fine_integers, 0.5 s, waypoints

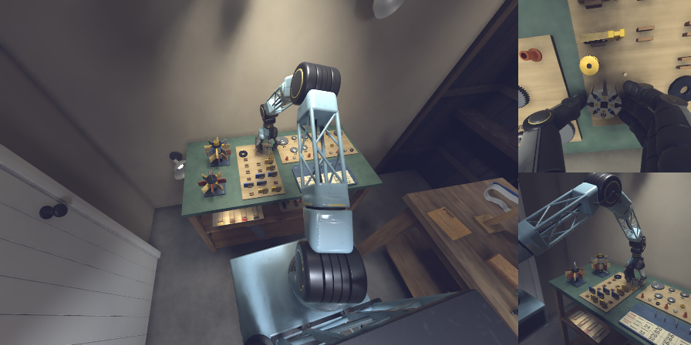R 845 -97 49, 1 0 -100, 25 97 1, 59, tips 0 -43 176, 30 39 178, 0 39 178, -30 39 178. Camera 13 183 903, 60 -16 -79, -26 -96 0
84468,-9726,4876,3922,31073,62,5887,0,-4296,17607,3034,3948,17834,0,3921,17842,-3034,3914,17827

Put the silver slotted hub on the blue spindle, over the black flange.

84473,-9727,4875,3924,31072,62,5396,0,-4079,17514,3034,2915,17838,0,3670,17753,-3034,2996,17829
